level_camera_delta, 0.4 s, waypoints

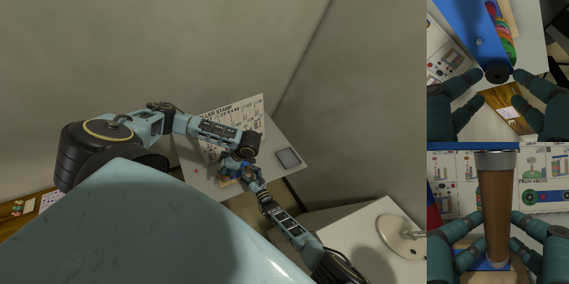R 178 716 280, -34 14 93, 94 0 35, 25, tips 19 -22 130, 19 20 130, -19 19 129, -19 -20 130. L 45 602 243, -32 95 2, -7 0 -100, 34, tips 18 25 131, 19 -25 131, -19 -24 131, -19 25 131. Base. Head 39 58. Camera 787, 0 85 53, 100 0 0

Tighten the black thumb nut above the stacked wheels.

R500500500500500500485t500516495i500469483m500474488r500528486 L500500496500464500485t500490499i500512498m500511498r500489498 B500500500 E499500
